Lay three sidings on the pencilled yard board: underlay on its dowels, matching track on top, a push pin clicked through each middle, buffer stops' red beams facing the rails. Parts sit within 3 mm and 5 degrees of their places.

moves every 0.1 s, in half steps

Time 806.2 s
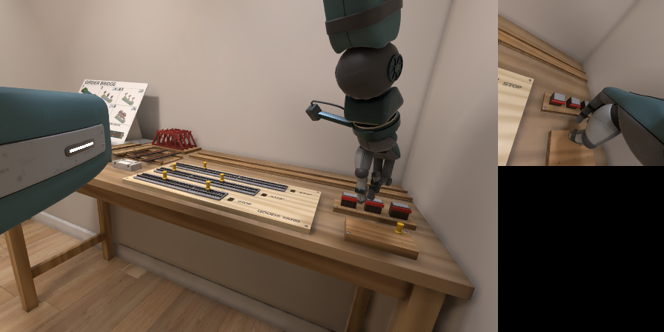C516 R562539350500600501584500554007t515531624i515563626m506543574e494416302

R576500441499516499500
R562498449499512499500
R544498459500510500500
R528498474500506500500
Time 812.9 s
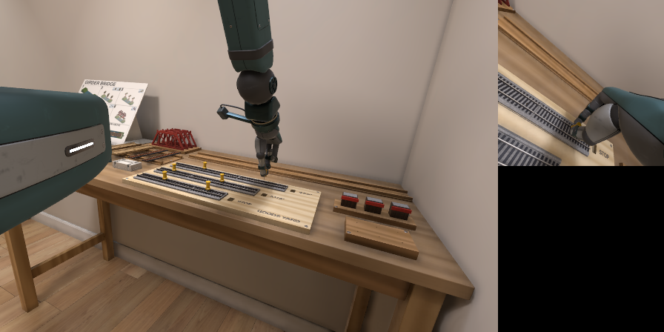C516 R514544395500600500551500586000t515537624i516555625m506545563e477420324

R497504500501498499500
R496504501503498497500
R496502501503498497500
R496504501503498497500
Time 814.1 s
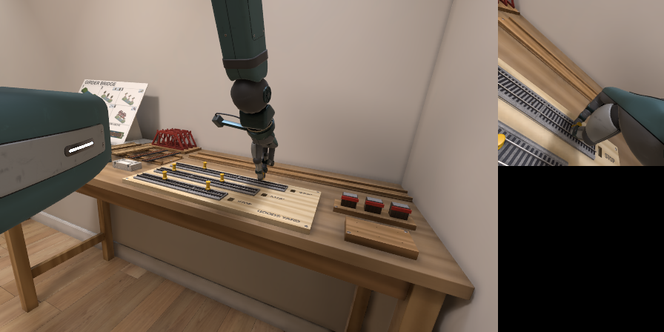C516 R512548396503600504549495587000t515537624i516555625m506545563e477422326

R500518500
R500514500
hold
R499502499
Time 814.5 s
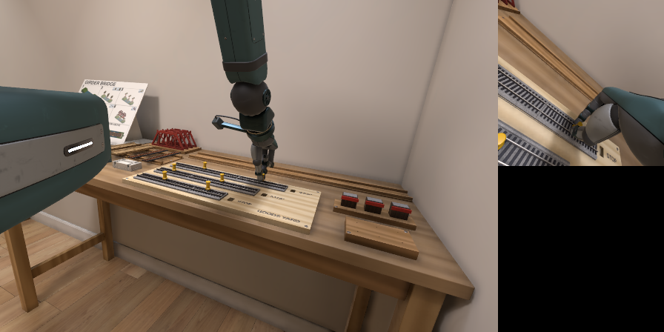C516 R512549396503600505549494587000t515538624i516555625m506545563e477423327

R499496499
hold
hold
hold
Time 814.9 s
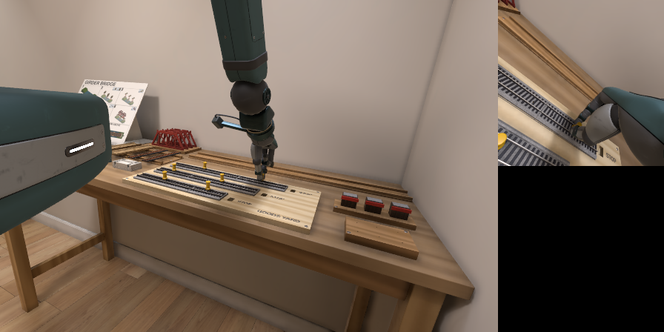C516 R512548396503600504549495587000t515538624i516555626m506545563e477423326

Rt501508498i501490497
Rt501505499i501494498
Ri501493498m500500501
hold
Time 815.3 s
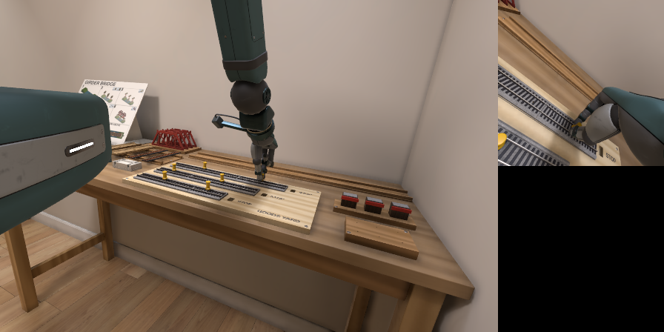C516 R512548396503600504549495587000t515536624i516555626m506545563e477423326

Rm500500502
Rt501505499i501495499m500500501
Rt500502500i500498500m500500499
Rt500499500i500501500m500500499
Rt500497500i500503500
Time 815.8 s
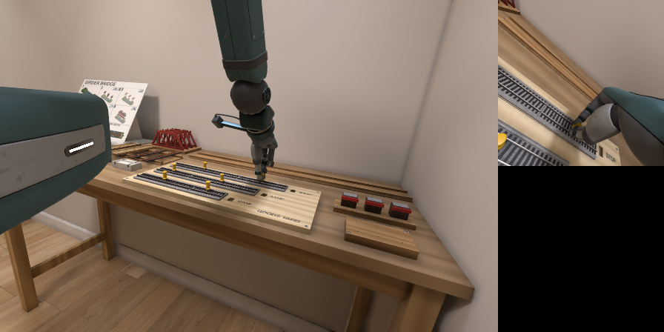C516 R512548396503600504549495587000t515535625i516556626m506545564e477423326

Rt500495499i499505499
Rt500493500i499508499m500501503
Rt500497500i499506499m500500504
Ri500503500m500499504
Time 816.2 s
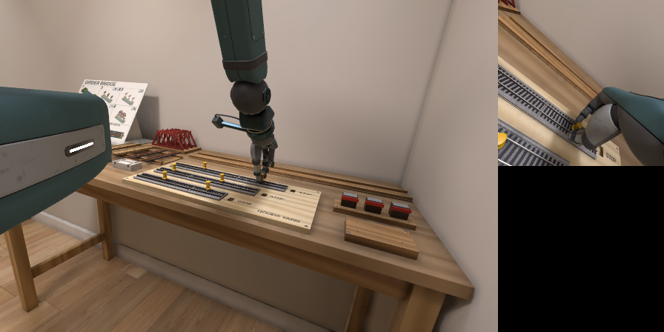C516 R512548396503600504549495587009t515530624i515563625m506545567e477423326

Rm500497505
Rm500498505
hold
hold
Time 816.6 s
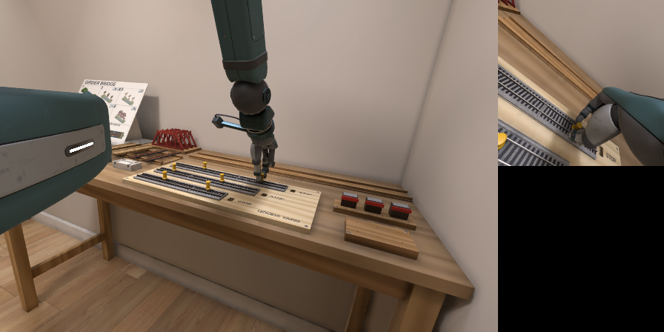C516 R512548396503600504549495587007t515531624i516563626m507542572e477423326

R500488500m500501502
R500478500
R500466500
R500462497m500501501
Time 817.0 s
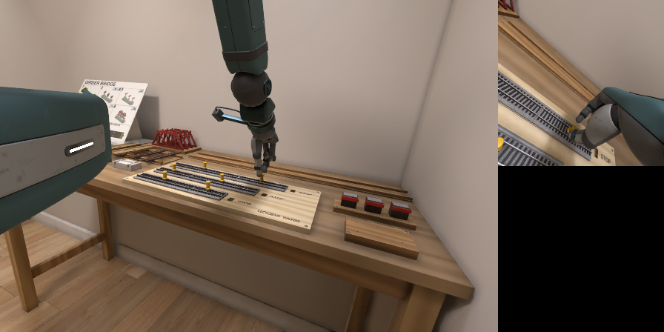C516 R512543396503600504549495587007t515531624i516563626m507543573e476420324

R500472500
R500488500
hold
hold
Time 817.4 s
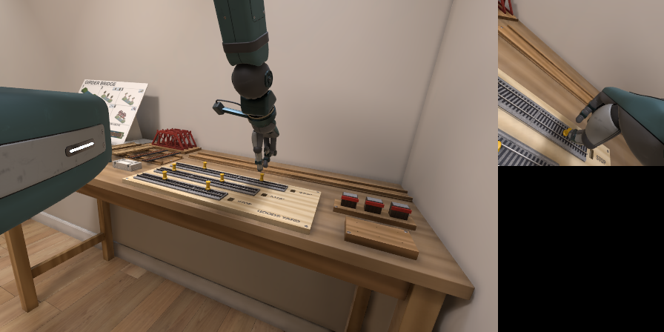C516 R512541396503600504549495587008t515531624i516563625m507544574e475418323

hold
Rt514506500i499511501m499499504
Rt538523491i500540498m498509530
Rt549540477i504563485m496551551
Rt537553461i510564474m496596533
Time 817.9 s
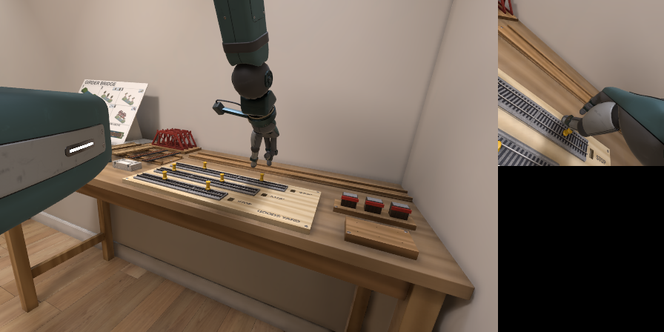C516 R512541396503600504549495587012t550549618i515599624m505552605e475418323

Rt506556455m500597502
Rt493537469i508518486
Rt493516486i504506494m502521485
Rt497500501i501483511m501500499
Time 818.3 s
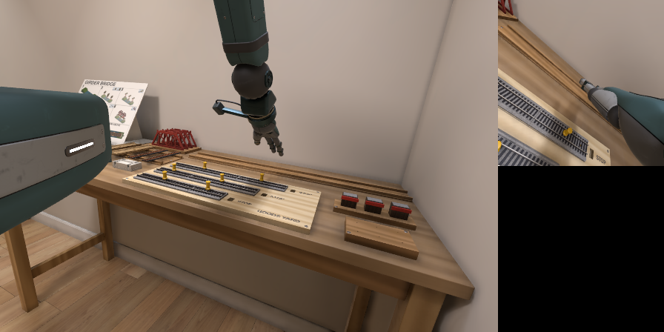C516 R512541396503600504549495587027t561601575i526640601m504648608e475418323

Rt500488513i497432515m500451519
Rt491478521i494405483m501403499
Rt479470523i495424452m501402459
Rt474475515m500439442
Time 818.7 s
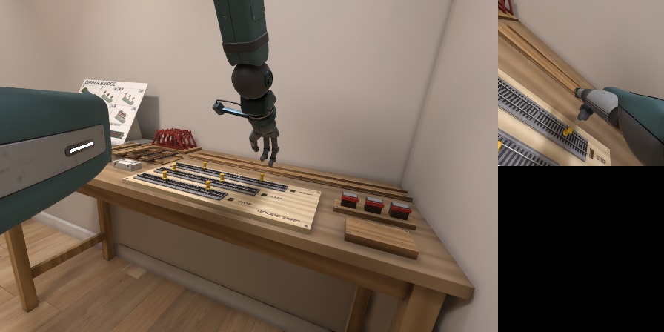C516 R512541396503600504549495587000t553582595i521546592m505556610e475418323

Rt482485508
Rt492493502
Rt498496502i500501495m500500493
R497502497t499498501m500501495
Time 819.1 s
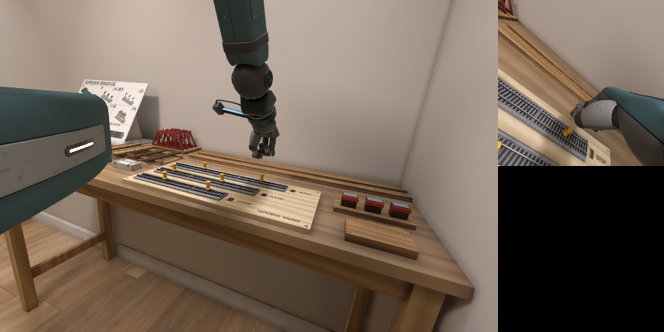C516 R512541396503600504549495587000t535567602i520542566m505539568e475418323

R489514491497500503500t499499500
R481526485496498504500t500500499i500500499
R478534485494498503500t500500499
R482536487496498504500
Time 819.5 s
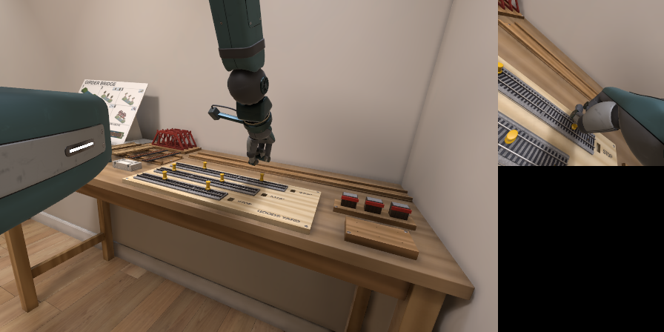C516 R509545394501600502548498588000t535565602i520542564m505540564e475419324

R489534491497500503500
R494530497
R499520501
R500516500
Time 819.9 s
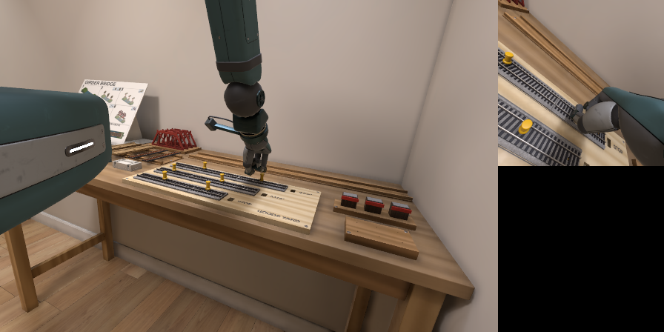C516 R508551393500600500548500588000t535565602i520542563m505540564e476423327

R500518500
R500522500
R499530499
R497536497
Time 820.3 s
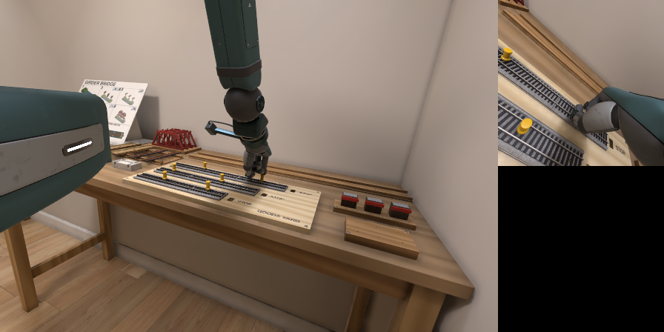C516 R508553393501600502548498588000t535565602i520542563m505540564e477425328

hold
Rm501501501
R496514496m501502501
R495502494
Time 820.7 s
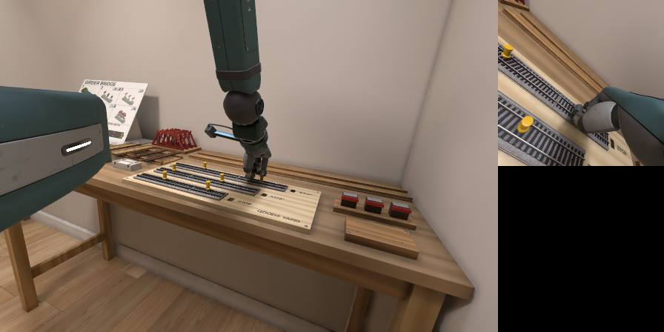C516 R508554393502600502547497588000t535565602i520542563m505540563e477425328

R494488497m500501501
R494476500m500501501
R496466501m500500501
R499466501m500499500
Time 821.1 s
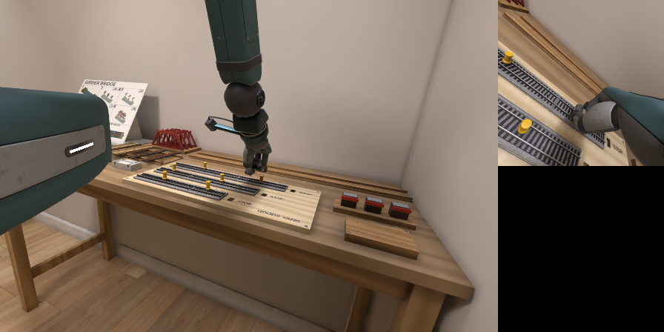C516 R508550393500600501548499588000t535565602i520542563m506541564e475422326

R500478500
hold
hold
hold
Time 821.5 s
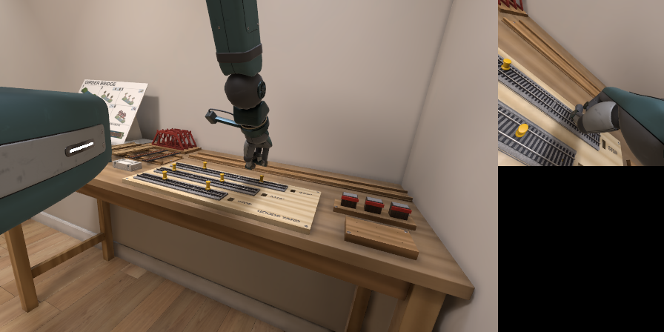C516 R508547393500600500548500588000t535565602i520542563m506540564e475420325

R480500496500496500500
R459498491500494500500
R440498485500490500500
R430496480500488500500
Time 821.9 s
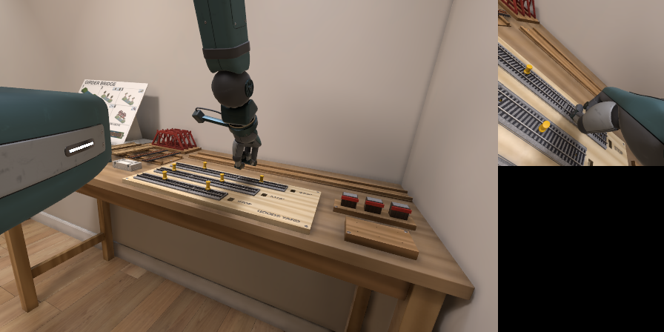C516 R499547391500600500543500590000t535565602i520542563m506540564e472418324

R424498477500486500500
R424498477500488500500
R434506479499490501500
R448514482499492501500
